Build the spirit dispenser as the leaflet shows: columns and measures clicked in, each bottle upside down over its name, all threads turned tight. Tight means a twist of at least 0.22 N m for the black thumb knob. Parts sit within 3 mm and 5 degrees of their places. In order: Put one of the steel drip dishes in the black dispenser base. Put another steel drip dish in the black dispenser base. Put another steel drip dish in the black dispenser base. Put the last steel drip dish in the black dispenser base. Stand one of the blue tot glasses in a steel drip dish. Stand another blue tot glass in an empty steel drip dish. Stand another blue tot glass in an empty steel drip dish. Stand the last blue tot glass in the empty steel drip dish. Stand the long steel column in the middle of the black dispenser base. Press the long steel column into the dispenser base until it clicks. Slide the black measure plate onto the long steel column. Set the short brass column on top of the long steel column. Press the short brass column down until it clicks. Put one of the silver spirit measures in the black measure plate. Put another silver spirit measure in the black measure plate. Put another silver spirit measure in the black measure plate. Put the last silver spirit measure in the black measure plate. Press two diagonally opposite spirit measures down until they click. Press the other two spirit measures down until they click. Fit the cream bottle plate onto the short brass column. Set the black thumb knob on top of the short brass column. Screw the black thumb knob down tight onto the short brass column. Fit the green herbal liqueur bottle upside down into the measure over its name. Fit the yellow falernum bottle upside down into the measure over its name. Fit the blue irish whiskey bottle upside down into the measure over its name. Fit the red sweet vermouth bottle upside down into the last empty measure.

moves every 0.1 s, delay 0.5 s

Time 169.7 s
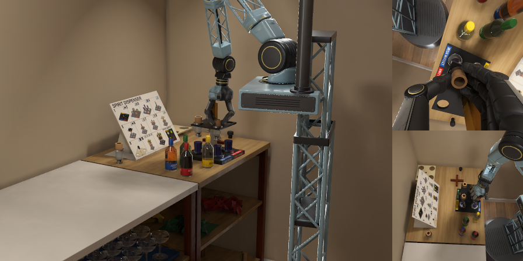C514 R531659927492600500402492520029t500475675i530517677m500528679r470518676e523480895

Rt500486500i500515501m500508499r500514501
Rt500487500i500514501m500506499r500513501
Rt500494500m500502499r500509501
Rt500499501
R500498500
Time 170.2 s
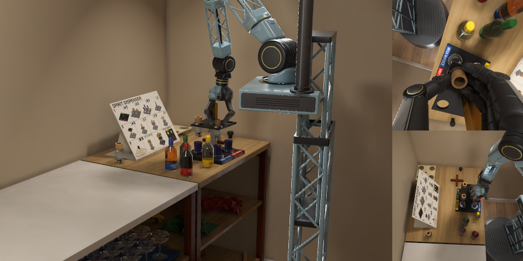C514 R531659927492600500402492520034t500472675i530520677m500530679r470521676e523480895

R499492500
R498483500t500501500
R492473499500499500500
R485468498500497499500e504479463
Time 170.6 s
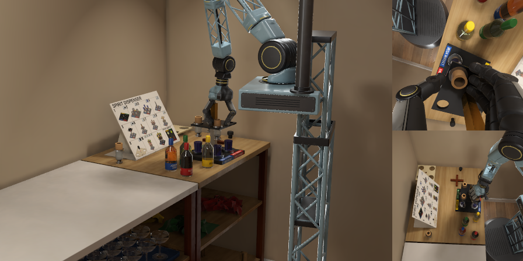C514 R531659927492600500402492520052t500461675i530534678m500536678r470534678e523480895

R473473496500495499500e499484463
R463480495500494499500e489493464
R453492494501494498500e477503468
R443503493501494498500e469513473
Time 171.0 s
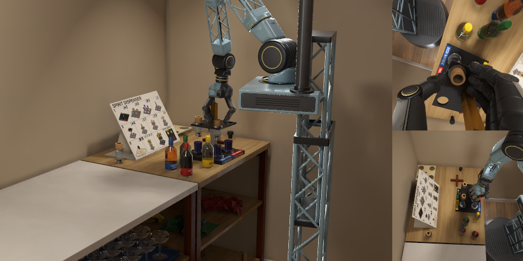C514 R530654927491600500402492520051t500462676i530535678m500536678r470535678e524477892

R439512492500494499500
R438516493500494500500
R439518493501494500500
R439518492501494500500e466527483
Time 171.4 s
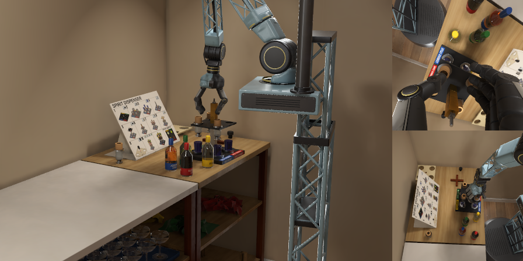C514 R518644926492600500401492513051t500462676i530535678m500536678r470535678e523471877

R439518491500495500500e468528484
R439518492500495500500e470529484
R440518492501494500500e471531484
R439518492501494500500e473532485
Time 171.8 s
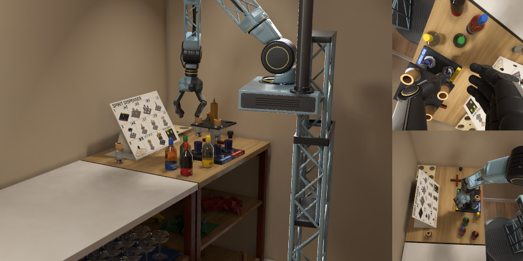C514 R493648923495600500400495505051t500462676i530535678m500536678r470535678e509478867

R439518493500495500500e474533486
R440518493500495500500e475535487
R440518492500494500500e477536489
R440518492500494500500e479537491
